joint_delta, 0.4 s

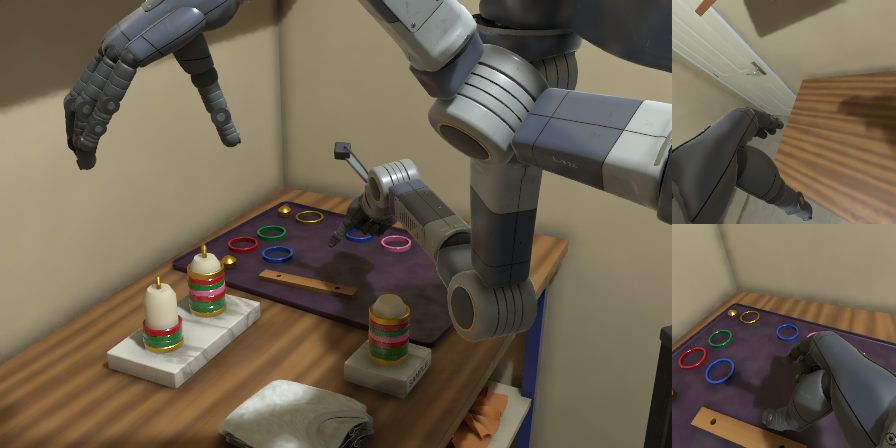R joints 66 6 19 93 -10 -48 63, 144 -689 98, 46 -41 -79, -67 -74 -1, 44, tips 15 6 125, 15 87 126, 6 44 74, -10 40 66, -21 39 60. L joints -65 95 44 75 -77 -98 -5, 513 -39 507, 0 0 -100, -100 0 0, 96, tips 15 12 123, 21 -106 124, 4 -106 125, -13 -107 122, -28 -104 102. Torso joints 709. Base. Camera 571 643 721, -27 -88 -40, -95 30 -1

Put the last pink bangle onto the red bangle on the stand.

R643558498416530535432501t500500500i500499500m500500500r500500499l500500499 B500500500
